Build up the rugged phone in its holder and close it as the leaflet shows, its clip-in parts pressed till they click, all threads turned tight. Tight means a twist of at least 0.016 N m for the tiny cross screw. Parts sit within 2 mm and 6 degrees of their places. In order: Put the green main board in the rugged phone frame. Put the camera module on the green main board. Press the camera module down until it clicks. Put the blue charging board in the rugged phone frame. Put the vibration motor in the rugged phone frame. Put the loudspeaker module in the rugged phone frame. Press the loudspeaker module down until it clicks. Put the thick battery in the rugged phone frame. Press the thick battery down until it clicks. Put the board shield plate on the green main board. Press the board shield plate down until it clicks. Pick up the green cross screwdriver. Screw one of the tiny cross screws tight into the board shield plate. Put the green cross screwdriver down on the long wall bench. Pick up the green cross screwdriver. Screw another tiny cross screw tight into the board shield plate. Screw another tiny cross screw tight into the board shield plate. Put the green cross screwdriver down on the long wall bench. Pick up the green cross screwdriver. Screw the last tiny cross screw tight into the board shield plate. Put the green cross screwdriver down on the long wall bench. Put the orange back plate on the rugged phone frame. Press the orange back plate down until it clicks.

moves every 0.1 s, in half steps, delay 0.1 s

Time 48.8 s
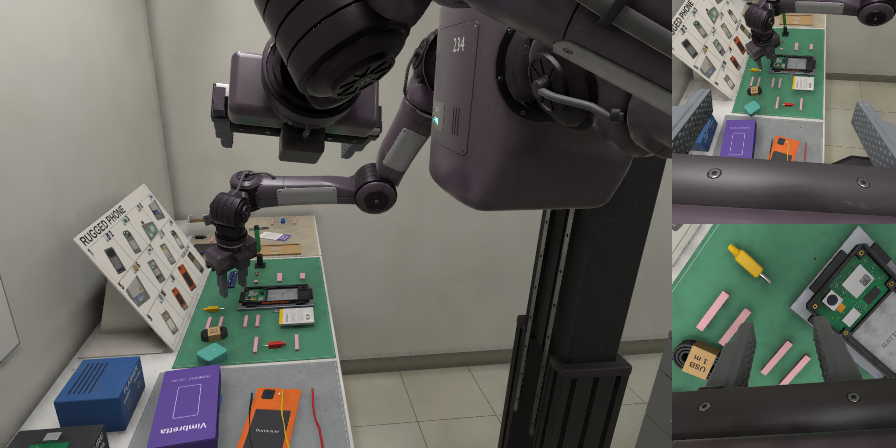C520 R439627479488597521557490581045e523567488 L488522362478545587598513518110e571522280

R507496492506464502500
R507496492506464502500
R505496491506464500500
R505496493508464501500
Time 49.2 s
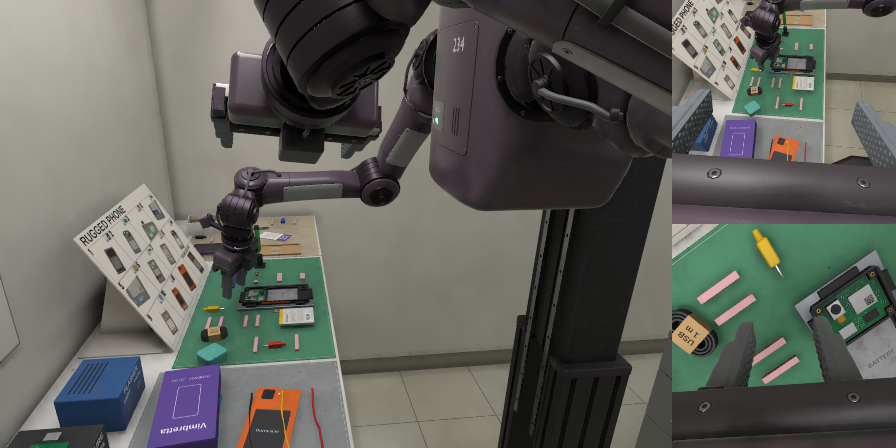C520 R440626477481596522532485593045e525564495 L488522362478545587598513518110e571522280

R505496493510464502500
R507496492511464500500
R505494491511466500500
R505494493510466502500
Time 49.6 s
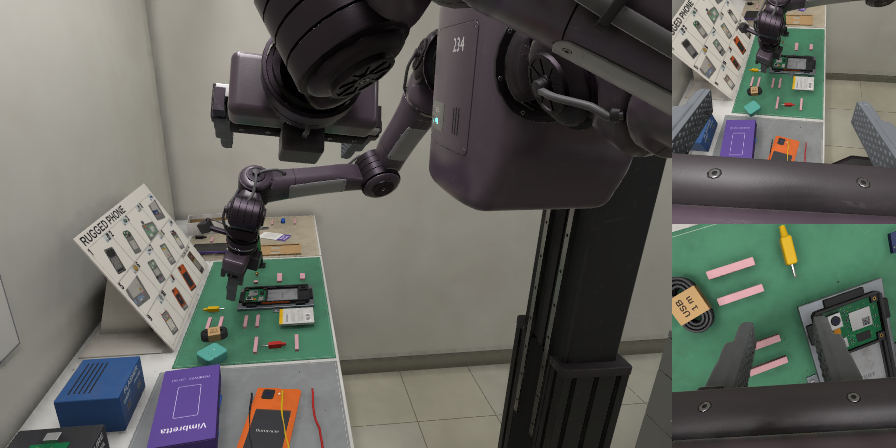C520 R441625475474594523506477597045e525561502 L488522362478545587598513518110e571522280

R507496494510464502500
R507496492511464500500
R505494491513466499500
R504494491513466499500
